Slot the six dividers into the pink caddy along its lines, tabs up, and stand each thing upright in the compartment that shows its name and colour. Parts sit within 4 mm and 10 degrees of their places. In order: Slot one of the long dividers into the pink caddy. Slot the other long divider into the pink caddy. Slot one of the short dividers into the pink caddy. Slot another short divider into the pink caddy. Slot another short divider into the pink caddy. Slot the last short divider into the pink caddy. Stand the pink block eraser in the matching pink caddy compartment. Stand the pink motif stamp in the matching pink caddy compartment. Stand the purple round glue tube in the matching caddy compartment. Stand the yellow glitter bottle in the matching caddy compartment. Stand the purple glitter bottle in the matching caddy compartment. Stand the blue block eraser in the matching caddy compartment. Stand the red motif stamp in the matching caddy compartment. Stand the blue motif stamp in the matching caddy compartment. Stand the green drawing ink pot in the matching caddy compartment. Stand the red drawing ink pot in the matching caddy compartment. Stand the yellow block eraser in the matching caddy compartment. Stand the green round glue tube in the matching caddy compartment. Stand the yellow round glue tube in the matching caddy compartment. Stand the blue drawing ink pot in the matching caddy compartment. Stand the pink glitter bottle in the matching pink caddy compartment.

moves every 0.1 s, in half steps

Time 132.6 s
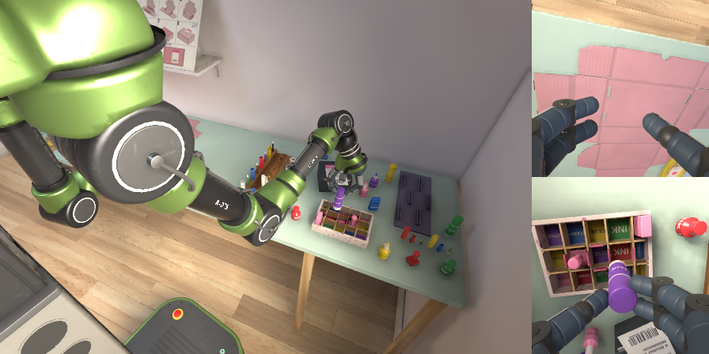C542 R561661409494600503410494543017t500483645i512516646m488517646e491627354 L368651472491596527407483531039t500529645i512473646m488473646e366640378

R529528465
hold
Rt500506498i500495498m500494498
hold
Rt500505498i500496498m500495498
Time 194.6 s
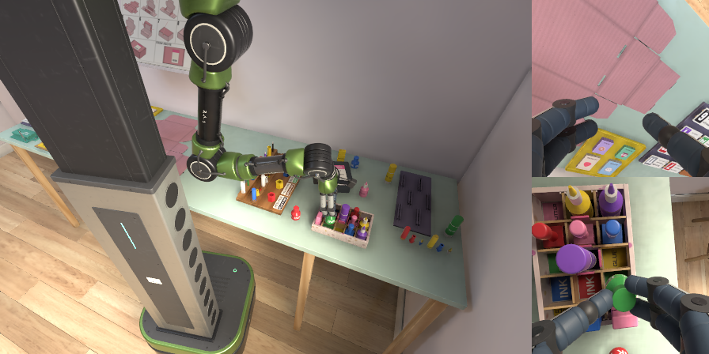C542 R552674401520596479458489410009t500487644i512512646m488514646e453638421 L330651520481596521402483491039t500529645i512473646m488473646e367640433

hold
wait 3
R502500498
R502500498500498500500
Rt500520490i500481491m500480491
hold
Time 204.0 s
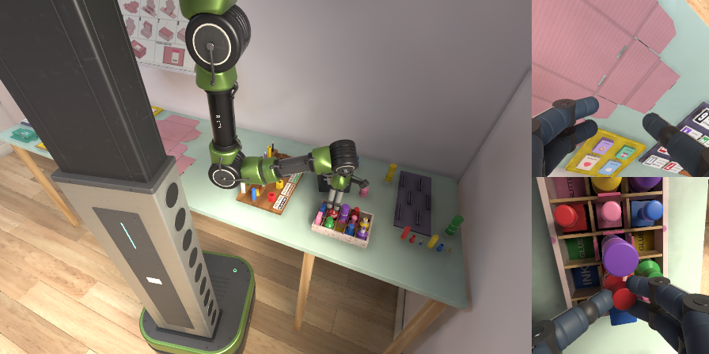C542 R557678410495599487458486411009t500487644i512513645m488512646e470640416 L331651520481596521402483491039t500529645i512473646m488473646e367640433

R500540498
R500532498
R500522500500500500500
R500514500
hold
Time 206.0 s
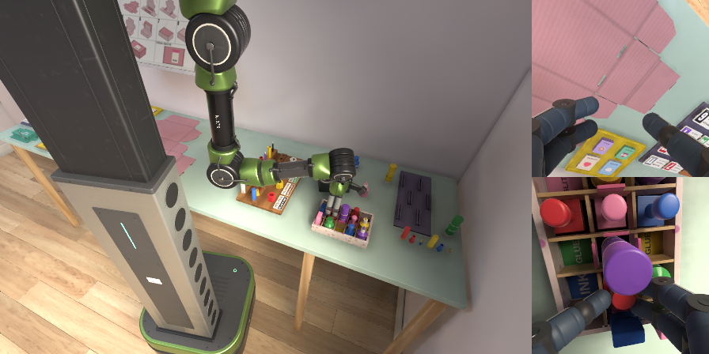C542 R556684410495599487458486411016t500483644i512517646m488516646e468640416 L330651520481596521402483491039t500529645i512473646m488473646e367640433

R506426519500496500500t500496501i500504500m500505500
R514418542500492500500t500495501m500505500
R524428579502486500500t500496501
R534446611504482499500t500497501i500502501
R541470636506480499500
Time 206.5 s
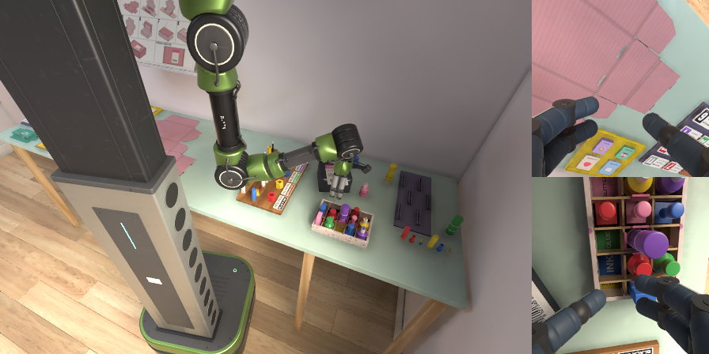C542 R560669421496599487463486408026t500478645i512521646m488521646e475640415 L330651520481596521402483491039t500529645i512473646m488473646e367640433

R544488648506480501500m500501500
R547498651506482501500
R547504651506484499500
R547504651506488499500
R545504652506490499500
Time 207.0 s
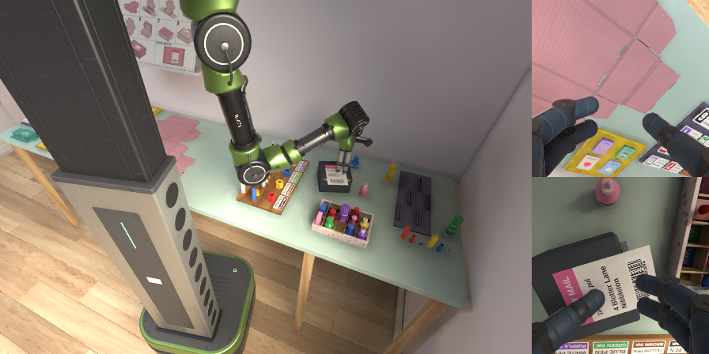C542 R570668452498599489475489404027t500477646i512522647m488522646e489639418 L331651520481596521402483491039t500529645i512473646m488473646e367640433

R545504654506492499500
R547508651506496499500
R546516649508498498500
R545528642
R537546617506500499500
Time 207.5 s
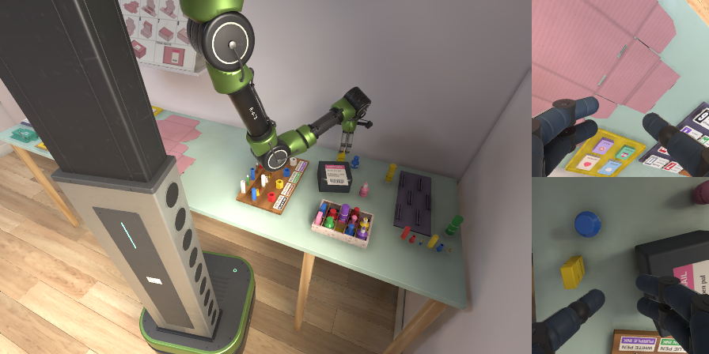C542 R580671484498600492479492403027t500477646i512522647m488522646e504634430 L331651520481596521402483491039t500529645i512473646m488473646e367640433

R525558583504502499500
R512550544
R506528517
hold
hold
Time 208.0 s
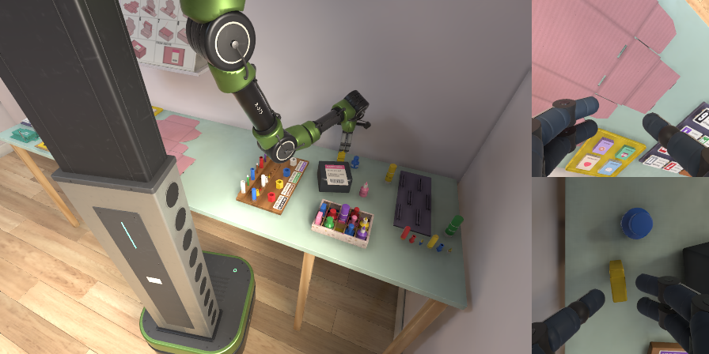C542 R583679495498600494478493403027t500477646i512522647m488522646e508632435 L331651520481596521402483491039t500529645i512473646m488473646e367640433

hold
hold
R498516498502498500500
R498530500500496498500t500504500i500495500m500497501
R496530499500496500500t500505500m500496501
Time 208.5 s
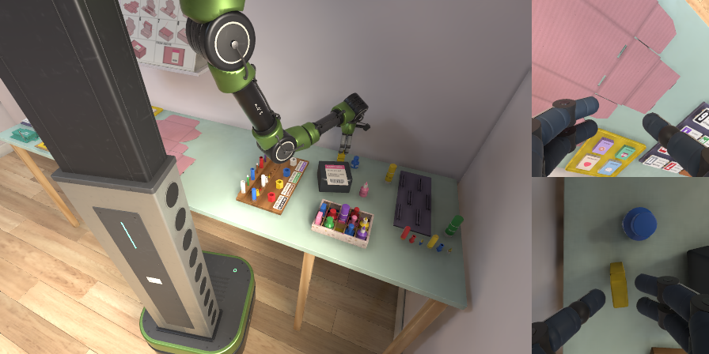C542 R583683495499600494479494402024t500479646i512520647m488521647e508632435 L331651520481596521402483491039t500529645i512473646m488473646e367640433

Rt500505500i500494500m500496500
R498504498t500505500i500494500m500494500
Rt500501500i500499500m500498500
Rt500509497i500493498m500492498
Rt500502500i500498500m500497500
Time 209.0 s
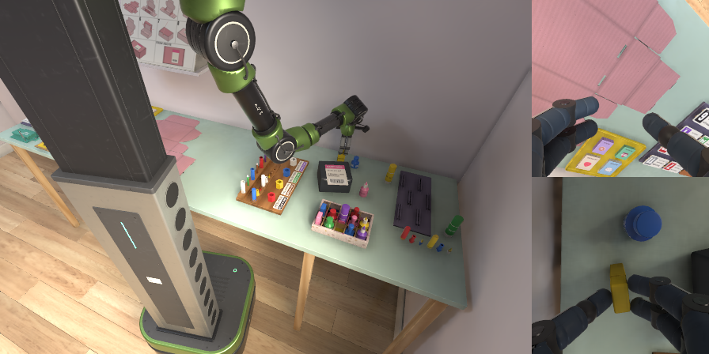C542 R583684495498600494480494402012t500485645i512514646m488515646e507632435 L331651520481596521402483491039t500529645i512473646m488473646e367640433

Rt500505498i500495498m500495498
Rt500510496i500491497m500491497
Rt500514493i500488495m500489495
R498496498t500512495i500490496m500491496
R498482498i500490496
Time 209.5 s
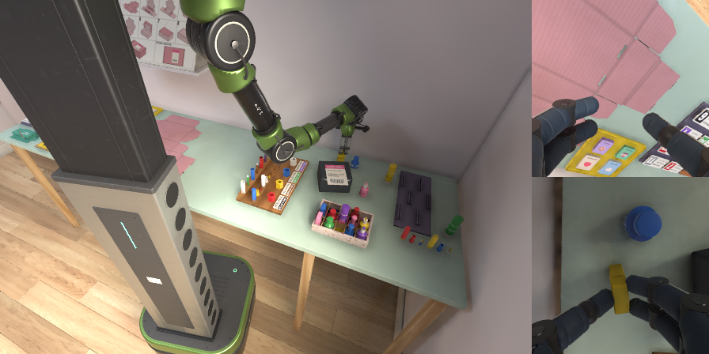C542 R583684495498600494480494402009t500487644i512513646m488513646e507632435 L331651520481596521402483491039t500529645i512473646m488473646e367640433

R498468498t500512495i500489496m500490496
R500458498
R500456498
R500468498
hold
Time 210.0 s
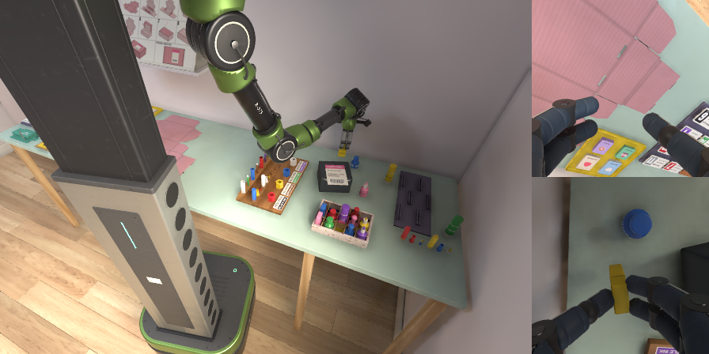C542 R583677495498600494480494402009t500487644i512513646m488513646e508632435 L331651520481596521402483491039t500529645i512473646m488473646e367640433

hold
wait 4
R498496498
R496496499
hold
hold
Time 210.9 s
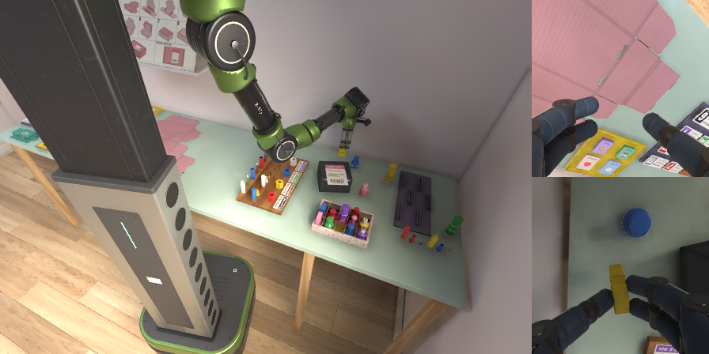C542 R583676495498600494480494402009t500487644i512513646m488513646e508632435 L331651520481596521402483491039t500529645i512473646m488473646e367640433

hold
R495474487502482498500
R490452474502464498500
R486446456504440499500
R479454445504424499500
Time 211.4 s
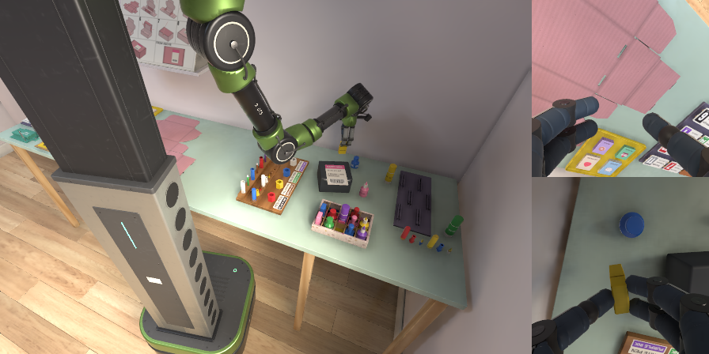C542 R581670491501600495502495400009t500487644i512513646m488513646e508632434 L331651520481596521402483491039t500529645i512473646m488473646e367640433

R480468439504416501500
R481478445504418499500
R495486462507430494500
R511488483511444487500
R530488504519448475500i500488495
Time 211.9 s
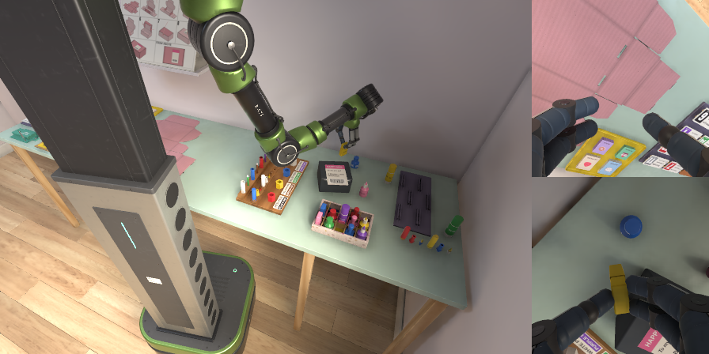C542 R581666483507600502551498414009t500487644i512513646m488513646e510632431 L331651520481596521402483491039t500529645i512473646m488473646e367640433

R544484515525446466500
R556480520527440455500
R562476521525436447500
R565476516517436441500
R566476512510436436500
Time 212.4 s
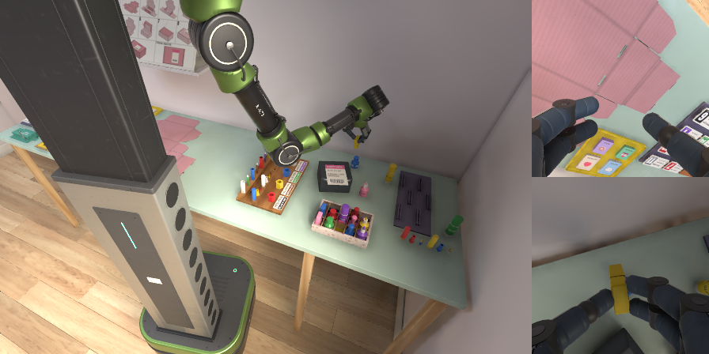C542 R594662487534590527581486443009t500487644i512513646m488513646e512631430 L331651520481596521402483491039t500529645i512473646m488473646e367640433

R564478502501436434500
R559482491491436432500
R554488475477438435500
R546494461463442439500
R539496444452446443500
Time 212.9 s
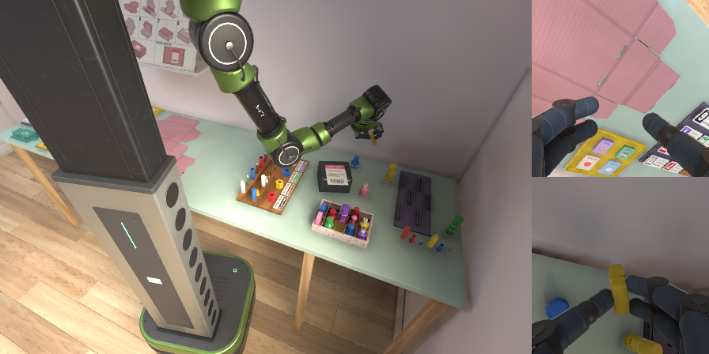C542 R606659484557573537581444486009t500487644i512513646m488513646e512632429 L331651520481596521402483491039t500529645i512473646m488473646e367640433

R530498432441450450500
R521496419434454455500
R515492411429456459500
R509486404424458464500
R502476401421460467500
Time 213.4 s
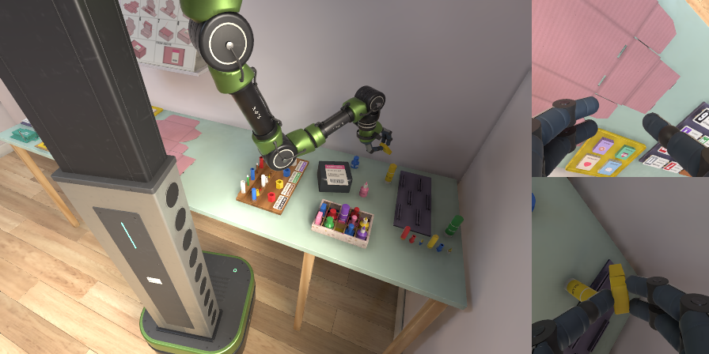C542 R611659468567569526559428537009t500487644i512513646m488513646e508633428 L331651520481596521402483491039t500529645i512473646m488473646e367640433

R491470397418462474500
R476468397418462482500
R457472399419458496500
R439476405422454508500
R421488415427450523500
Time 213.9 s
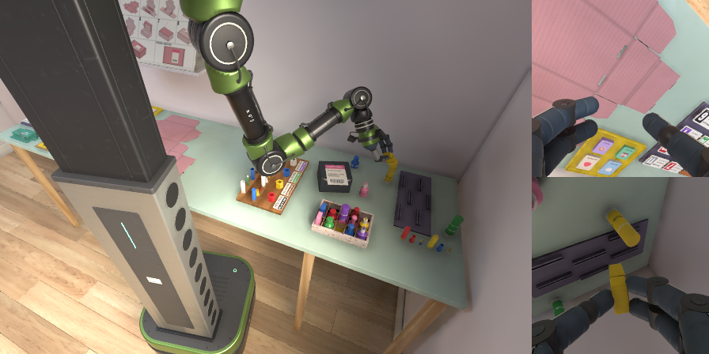C542 R604653445568573506530464588009t500487644i512513646m488513646e499637425 L331651520481596521402483491039t500529645i512473646m488473646e367640433

R407496427436446533500
R396506438446442543500
R388514450456440549500
R386518458465438553500
R390520468475438553500
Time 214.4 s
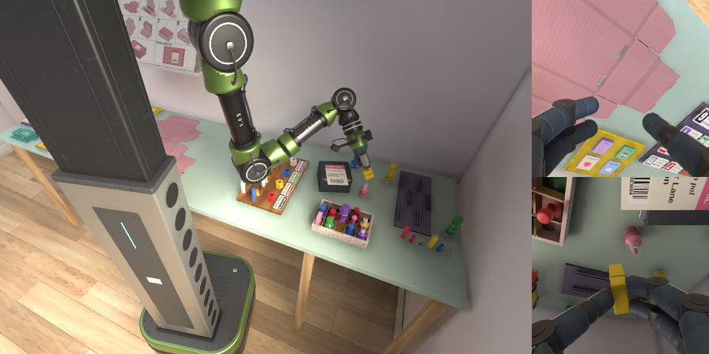C542 R582656434540592501493501600009t500487644i512513646m488513646e487639420 L331651520481596521402483491039t500529645i512473646m488473646e367640433

R398520474482442549500
R404520477490444547500
R402520477495442548500
R402518475497438548500
R418514474498438537500
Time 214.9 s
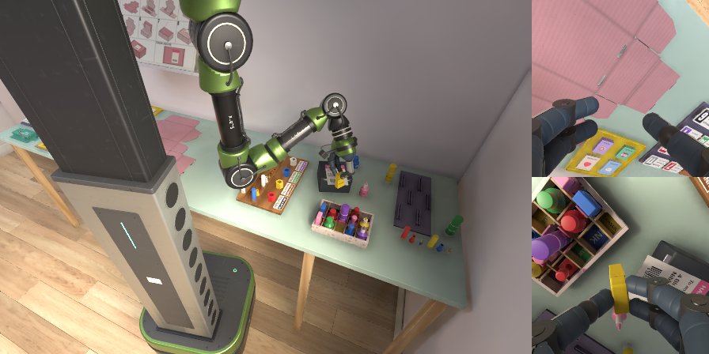C542 R561660429505600505452498588009t500487644i512513646m488513646e477640415 L331651520481596521402483491039t500529645i512473646m488473646e367640433

R442512472501438524500
R464516467503432512500
R476526465503424505500
R482546467503430503500
R486560473502444502500
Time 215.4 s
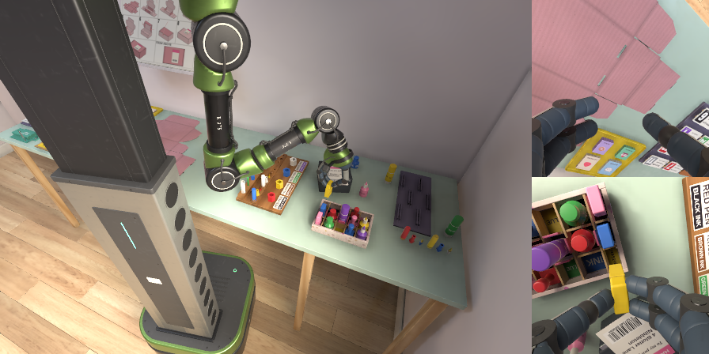C542 R553666423493600505416491554009t500487644i512513646m488513646e465640412 L330651520481596521402483491039t500529645i512473646m488473646e367640433

R492552481502466500500
hold
hold
R500502498500498500500
hold
hold
